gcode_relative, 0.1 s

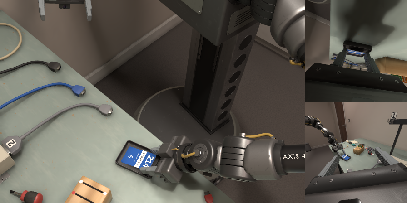R 405 -130 257, 43 90 -7, 89 -41 18, 110. L 418 263 30, 32 -63 -71, 89 45 1, 53. Camera 660 579 830, -37 -47 -80, -79 61 1

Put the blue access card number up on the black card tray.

T2 G91 G1 X0.1 Y0.0 Z0.1 A0.3 B0.4 C0.0 S66.2
